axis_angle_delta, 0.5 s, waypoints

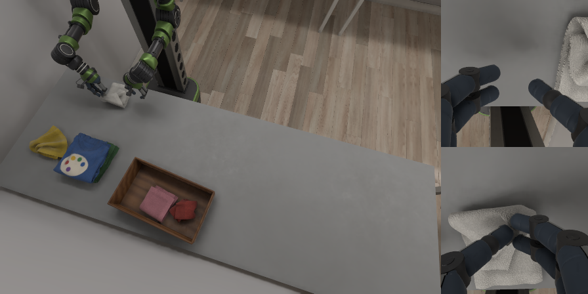R 451 -65 887, 17 0 -98, 5 -100 1, 0, tips 0 -10 145, 12 5 147, -12 4 146. L 390 121 873, 0 -17 -99, 3 -98 17, 28, tips 0 23 145, 12 -22 147, -12 -22 147. Base. Camera 894 734 1835, -33 -9 -94, -28 96 1

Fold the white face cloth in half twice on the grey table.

right position: 3.1 0.1 -1.2; rotation: 0.09 -0.29 0.95 1.1; thumb: 0.0 1.2 -0.5; index: 0.0 -0.9 -0.4; middle: 0.0 -0.8 -0.4
left position: 0.0 0.0 0.0; gripper: 2.8; thumb: 0.0 0.0 0.0; index: 0.0 0.0 0.0; middle: 0.0 0.0 0.0
base: 0.0 0.0 0.0
